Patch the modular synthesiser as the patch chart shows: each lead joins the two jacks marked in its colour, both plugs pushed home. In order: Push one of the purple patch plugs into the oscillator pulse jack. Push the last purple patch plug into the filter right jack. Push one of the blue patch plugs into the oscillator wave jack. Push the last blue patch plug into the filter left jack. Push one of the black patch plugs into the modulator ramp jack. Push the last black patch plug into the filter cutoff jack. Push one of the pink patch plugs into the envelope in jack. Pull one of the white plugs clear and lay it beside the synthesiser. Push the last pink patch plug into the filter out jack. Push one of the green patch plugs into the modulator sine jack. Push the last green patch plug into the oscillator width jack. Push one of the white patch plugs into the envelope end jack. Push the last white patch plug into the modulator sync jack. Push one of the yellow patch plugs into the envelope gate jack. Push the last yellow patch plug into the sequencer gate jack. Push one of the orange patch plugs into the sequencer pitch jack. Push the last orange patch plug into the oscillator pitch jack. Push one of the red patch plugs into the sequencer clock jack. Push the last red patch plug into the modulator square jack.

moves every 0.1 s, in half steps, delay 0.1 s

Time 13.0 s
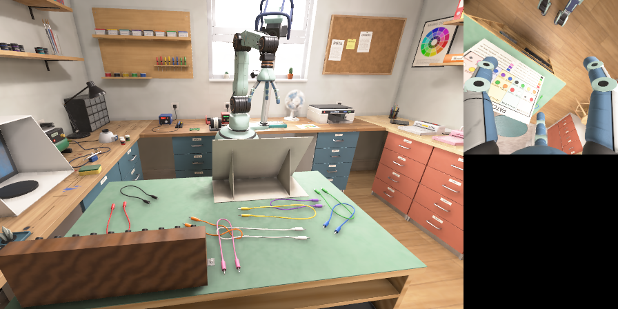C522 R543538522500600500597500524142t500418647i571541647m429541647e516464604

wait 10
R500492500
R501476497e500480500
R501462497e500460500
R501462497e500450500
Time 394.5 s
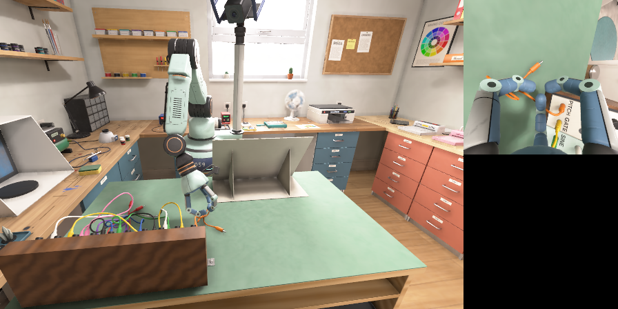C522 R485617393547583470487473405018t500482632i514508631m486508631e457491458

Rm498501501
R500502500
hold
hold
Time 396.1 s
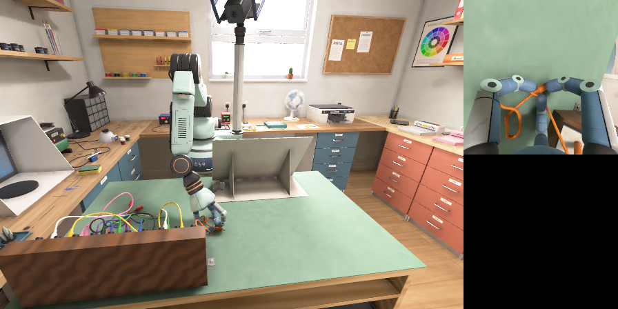C522 R491630392549583474498472404019t500483632i515509632m486510632e460503450

Rt500504501i496498500m502496501
hold
Rt500504501m503496501
Rt500498500i496497500m498499500
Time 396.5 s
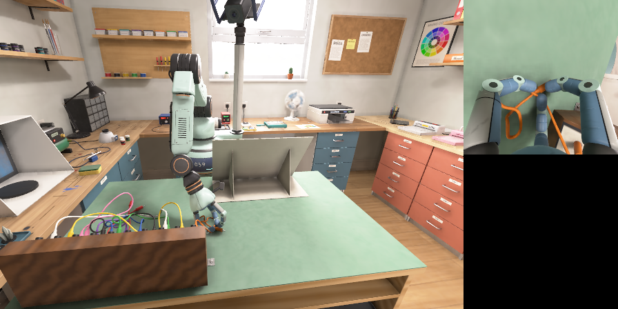C522 R491630392549583475498472404016t500484633i513508632m487510633e460503450

hold
Ri496497501
Ri496498500
Rt500499501i495498500
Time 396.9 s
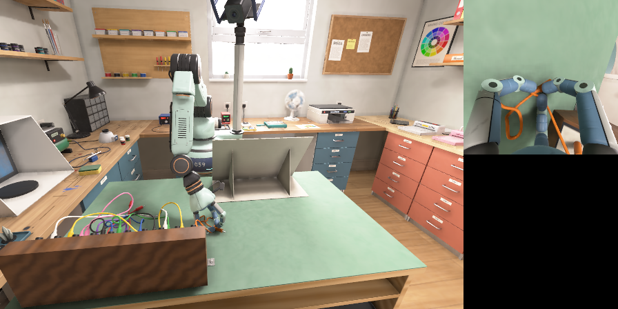C522 R491631392549583475498472404014t500484632i509505633m486510632e460503450

Rt500501500i498499498m501497499
Rt500503499i495497496m504496498
hold
Rt500503499
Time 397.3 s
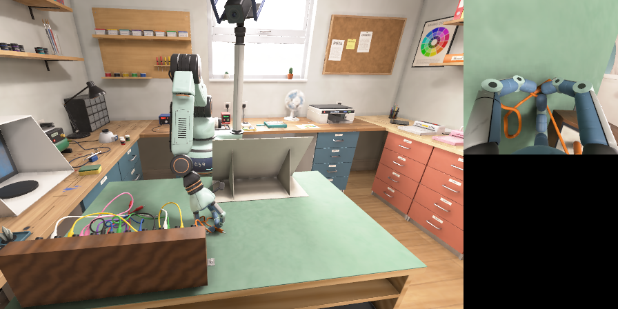C522 R491631392549583474498472404012t500484632i508505632m487510632e460503450

hold
Rt500503499m503496498
Rt500504498i497498499
Rt500503499i498499500m502496498
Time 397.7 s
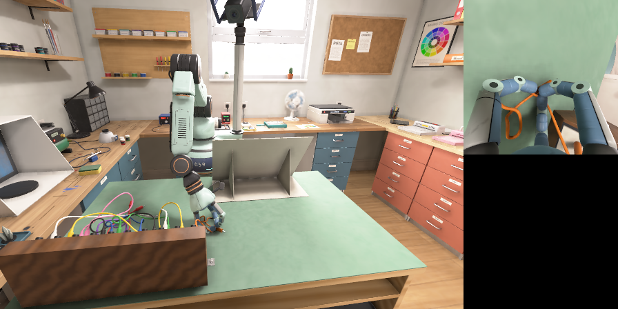C522 R491631392549583475498472404008t500485631i505503629m489509631e460503450

Rm502496499
hold
Rt500502499i499499500m503496498
Rt500503499i498499500
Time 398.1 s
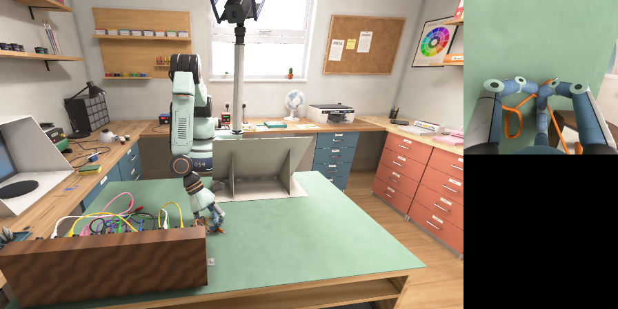C522 R491631392549583475498472404005t500487631i503502629m489509631e460503450

Rm504495497
Rt500504499
hold
R502502499i498499500
